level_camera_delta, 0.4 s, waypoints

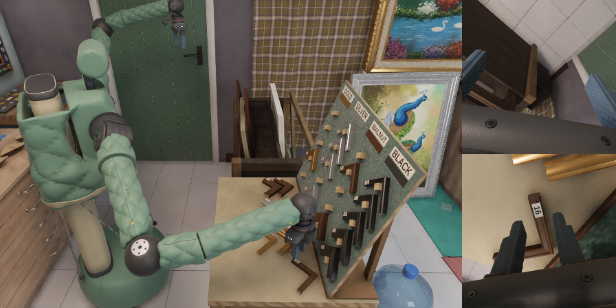R 228 883 754, 3 100 0, 72 -2 69, 31. L -302 449 1905, 0 100 0, -47 0 88, 110. Base. Camera 1689, 0 54 84, 100 1 0

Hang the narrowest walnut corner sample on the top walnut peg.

R499514500501500504500 L500500500500500500500 B500500500
